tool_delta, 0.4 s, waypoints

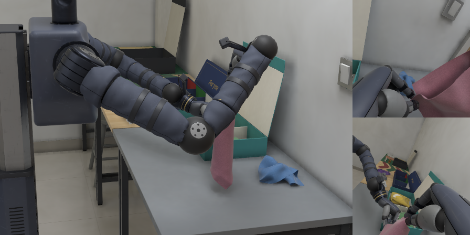R 174 387 1602, -27 87 41, 1 -42 91, 0, tips 11 43 125, 19 50 125, 6 45 63, -10 43 56, -22 42 51. L 157 588 1713, 30 50 -81, -95 6 -31, 0, tips 15 -39 125, 17 -52 126, 7 -45 62, -10 -43 56, -22 -42 51. Base. Camera 1556, 1 31 95, 100 -2 0

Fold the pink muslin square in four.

R493490495495491523501t505520493i501482492m500499500r500500499l501499500 L510495472501483505500t502482494i503517493m500500500r500500500l501501501 B500500500
